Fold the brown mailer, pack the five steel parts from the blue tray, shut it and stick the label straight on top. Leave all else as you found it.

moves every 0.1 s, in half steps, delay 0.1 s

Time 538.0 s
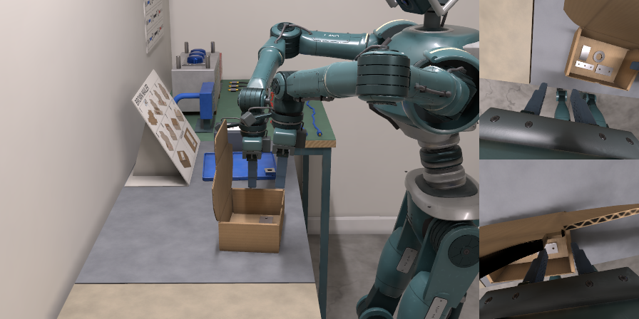C520 R505653645499600500506500600044e530572708 L520630585492600501511500599044e558557519

R526506633501492498500
R526506633501492498500
R524504632501494498500e569492605
R524504632501494498504e576492595
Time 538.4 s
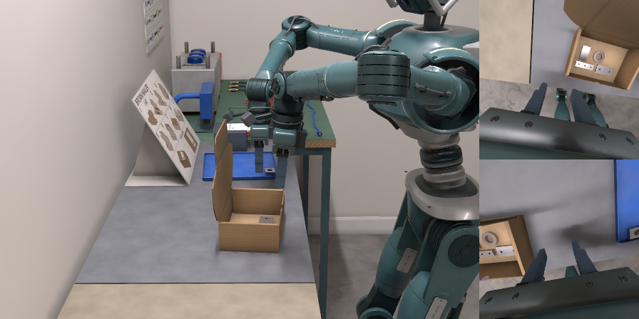C520 R511654674499600499501501600048e540571733 L520630585492600501511500599044e558557519

R524504632503494499500
R526504633503494499500
R526504630501494498500
R523512627501494498503
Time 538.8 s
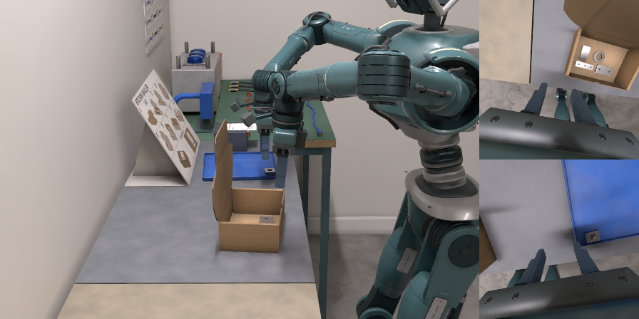C520 R516654702500600500496500600052e558571753 L520630585492600501511500599044e558557519

R518542602500494500500
R514568572500494500500
R508552539
R501518513
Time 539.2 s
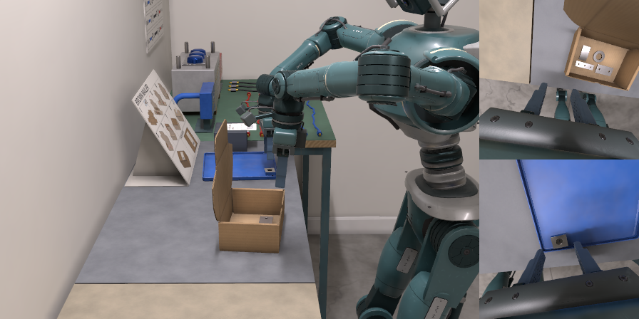C520 R520664722500600499492501600055e573576762 L520630585492600501511500599044e558557519

hold
hold
hold
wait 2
R501500498
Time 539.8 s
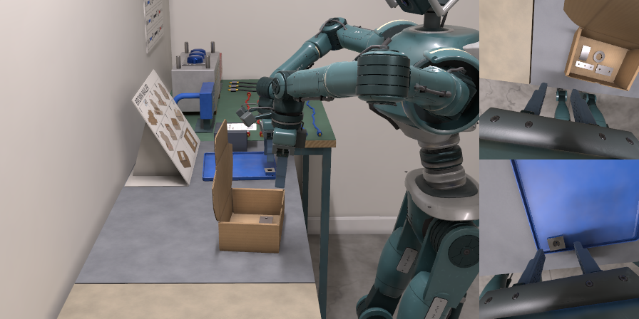C520 R520665722500600500492500600055e573577763 L520630585492600501511500599044e558557519

hold
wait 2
R502530494500502500500
R502560489500504500500
R500558493
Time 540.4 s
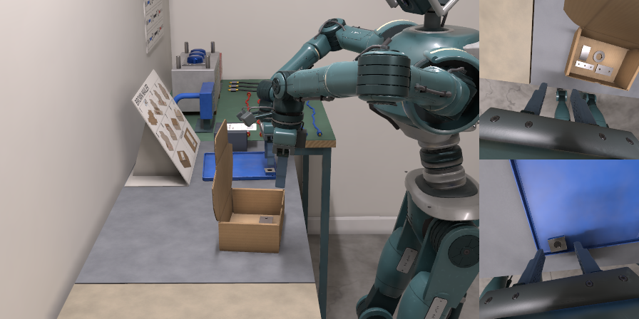C520 R520671721500600500493500600055e571579761 L520630585492600501511500599044e558557519

R499536497
R500516500
hold
R498500499
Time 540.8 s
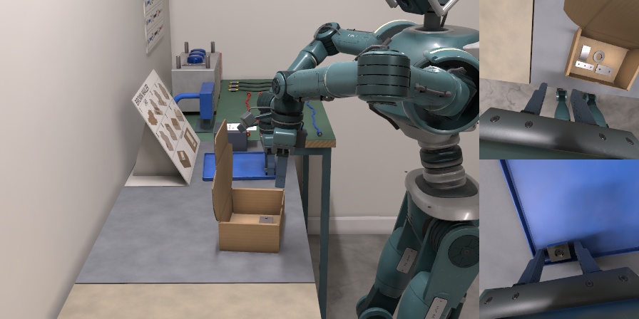C520 R520676721500600500494500600055e569580760 L520630585492600501511500599044e558557520

R498500499500500500460
R500500500500500500460
R500500500500500500460
R500500500500500500460
R500500500500500500464
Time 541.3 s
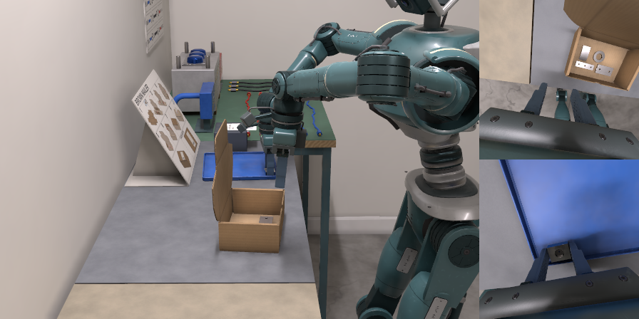C520 R520676720500600500494500600036e569580760 L520630585492600501511500599044e558557519

hold
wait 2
R500470500
R500440500
R499412494500502500500
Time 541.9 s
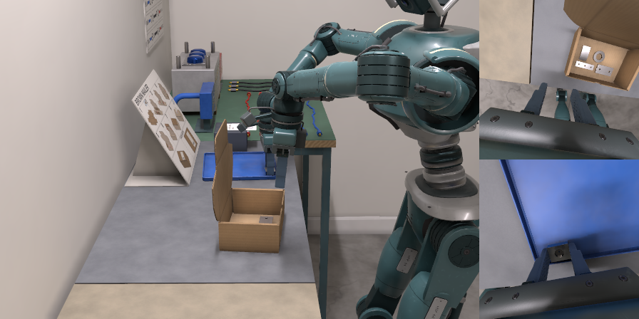C520 R520674720500600500494500600035e570580761 L520630585492600501511500599044e558557519

R498404482
R487424443501504498500
R479452406501506498500
R475478387500508500500
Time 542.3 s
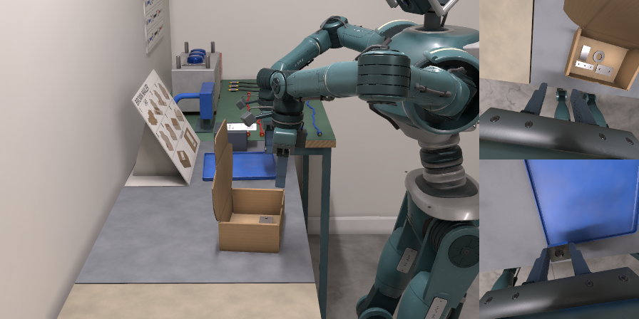C520 R519656715500600500496500600035e571575761 L520630585492600501511500599044e558557520

R477492381500508500500e410486437
R477496381500506500500e411490428
R474496381499506502500e417494420
R475498380497508501500e426496417
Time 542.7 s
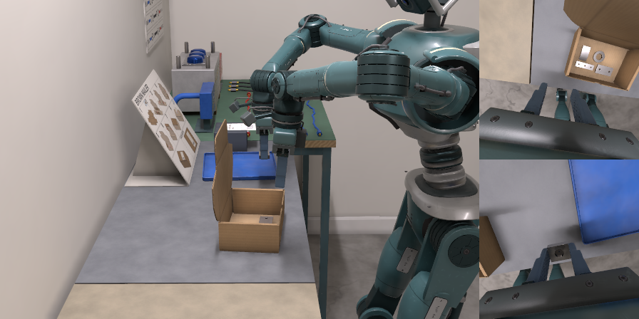C520 R514653690500600501501499600035e552572748 L520630585492600501511500599044e558557520

R475496380497508501500
R474494381500508500500
R474494381500506500500
R474496381499506502500
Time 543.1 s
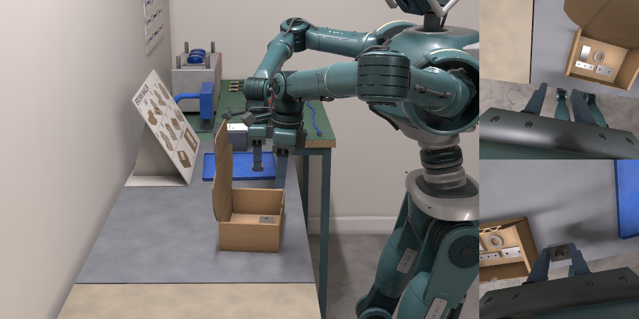C520 R508652664500600501507499600035e537572728 L520630585492600501511500599044e558557520

R476500385499508502500
R479516402
R484530427497504501500
R491524460
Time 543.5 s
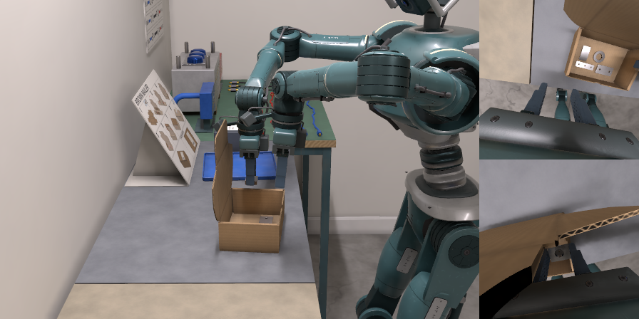C520 R503653640500600501512499599035e529575706 L520630585492600501511500599044e558557520

R495510489
Re500494500
hold
hold
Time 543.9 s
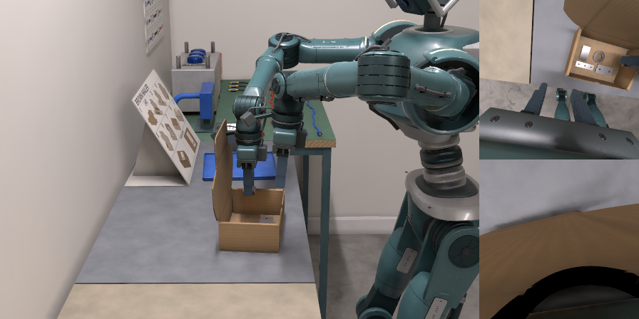C520 R502656635500600500513500599035e529578701 L520630585492600501511500599044e558557520

R500534500
R500570500
R502586501
R500576500
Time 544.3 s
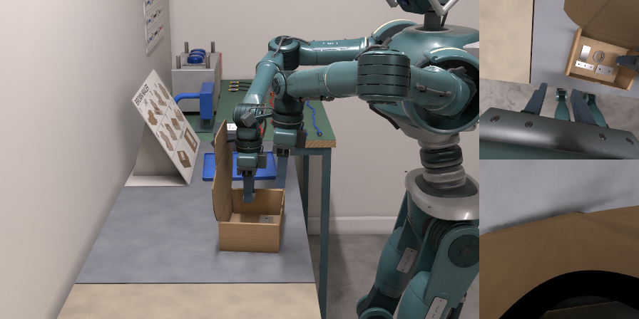C520 R502663635500600500513500599035e528582700 L520630585492600501511500599044e558557519

R500554500
R500530500
R500512500
hold
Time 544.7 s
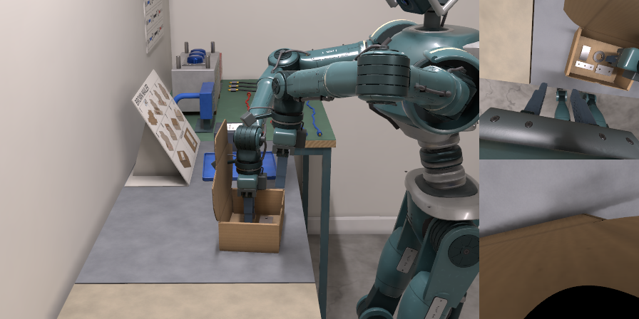C520 R502676635500600500513500599035e529589697 L520630585492600501511500599044e558557520

hold
R500498500
R500498500500500500511
hold
R500500500
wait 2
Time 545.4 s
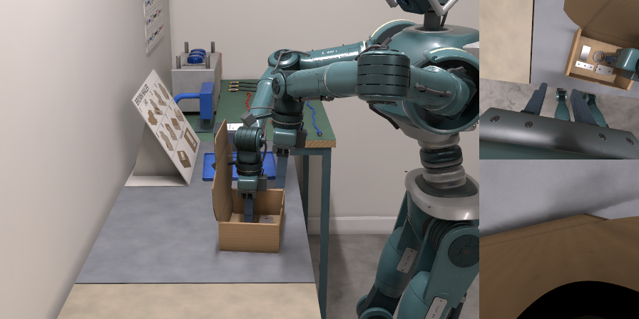C520 R502676635500600500513500599035e529589697 L520630585492600501511500599044e558557520

hold
R500492500
R500458500
R500420500
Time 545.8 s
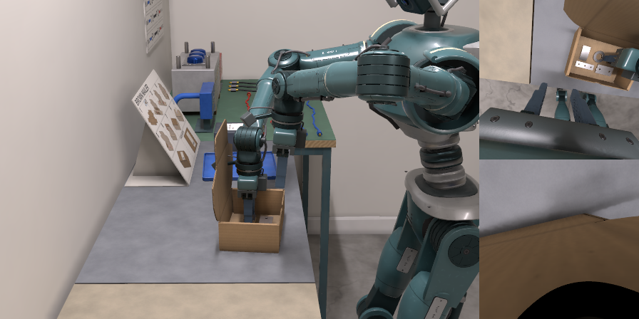C520 R502676635500600500512500599046e529589698 L520630585492600501511500599044e558557520

R500402500
R502400501
R500400500
R500408500e504444508
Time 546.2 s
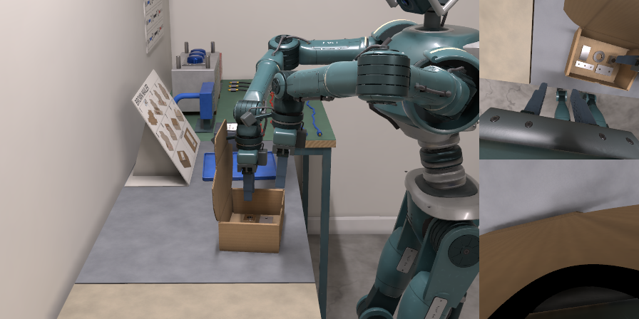C520 R502656635500600499512501599046e529578701 L520630585492600501511500599044e558557520

R500444500
R500480500
hold
hold
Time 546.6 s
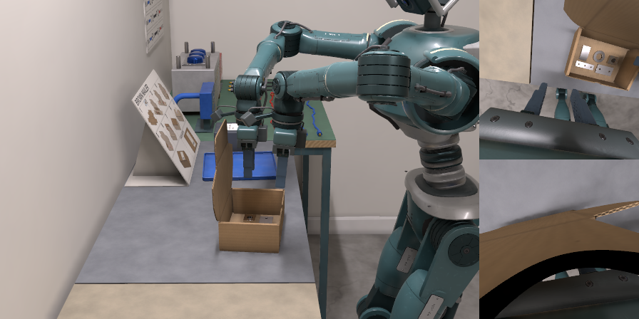C520 R502643635500600499513501599046e529570703 L520630585492600501511500599044e558557519

hold
B499504498
B497510496
B496517493
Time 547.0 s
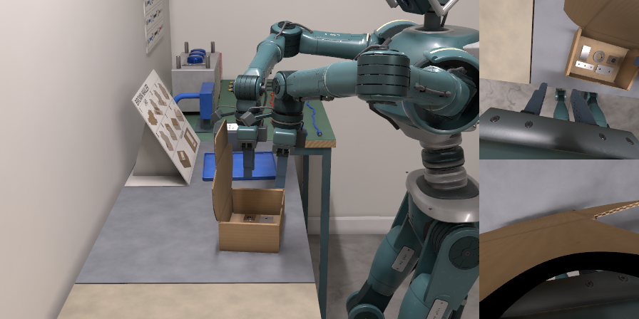C520 R503644634500600499513501599046e530570701 L520630584492600501512500599044e558557518

B494522490
B493527487
B492531486
B492534485
